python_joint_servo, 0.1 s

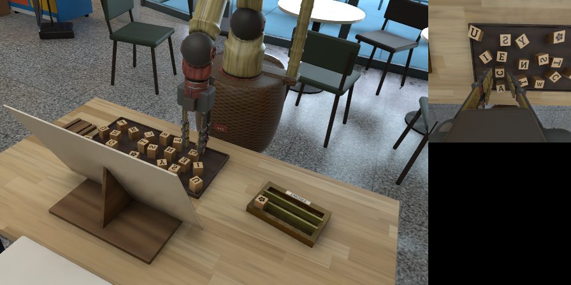R joints -6 6 37 96 0 40 3, 540 51 81, 0 0 -100, 4 -100 0, 37. Torso joints 180. Base. Camera 1265 405 668, -75 -30 -59, -42 90 7
arm.servo_j([-0.096, 0.106, 0.650, 1.677, 0.007, 0.704, 0.047])
arm.gripper.move(0.037)
torso.move(0.180)
base.move(0.000, 0.000, 0.000)

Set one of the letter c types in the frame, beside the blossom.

arm.servo_j([-0.096, 0.108, 0.651, 1.676, 0.006, 0.702, 0.048])
